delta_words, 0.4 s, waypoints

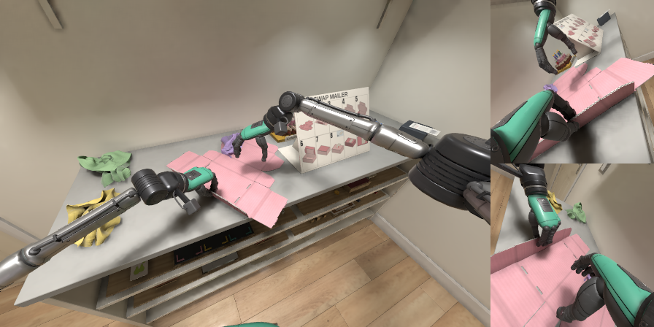R 24 360 450, 0 100 1, -97 0 25, 78, tips 15 0 124, 21 93 125, 4 93 125, -12 94 122, -27 95 107. L -108 439 354, 14 97 22, -55 26 -80, 0, tips 15 -41 124, 20 -53 124, 7 -52 125, -10 -41 58, -21 -40 53. Base. Head -6 33. Camera 489, 1 66 75, 100 -1 0

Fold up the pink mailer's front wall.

R right 0t500500500i501500500m500500500r500500500l500500500 L right 29 down 1 near 29 ccw 16 open 1t507460476i499518491m497521486r500499498l500499499 B500500500 E501500
